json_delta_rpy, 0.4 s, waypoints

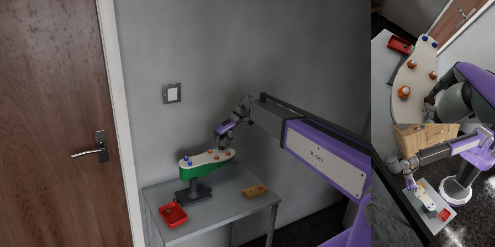R 747 -72 206, 1 -1 -100, 29 96 -1, 0, tips 16 35 122, 16 64 122, 7 33 70, -8 28 64, -17 31 57. Base. Camera -53 488 755, 83 -39 -41, -43 -90 -2

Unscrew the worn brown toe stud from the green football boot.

{"arm": {"position": {"x": 1.6, "y": 0.9, "z": 1.5}, "rotation": {"roll": 0.8, "pitch": 0.3, "yaw": 32.7}, "thumb": {"thumb_x": -0.1, "thumb_y": 0.6, "thumb_z": -0.5}, "index": {"index_x": -0.1, "index_y": -0.3, "index_z": -0.5}, "middle": {"middle_x": -0.1, "middle_y": -0.4, "middle_z": 0.5}, "ring": {"ring_x": 0.0, "ring_y": 0.0, "ring_z": -0.1}, "little": {"little_x": 1.0, "little_y": 0.0, "little_z": 0.0}}, "base": {"forward": 0.1, "left": 0.0, "turn_left": 0.0}}
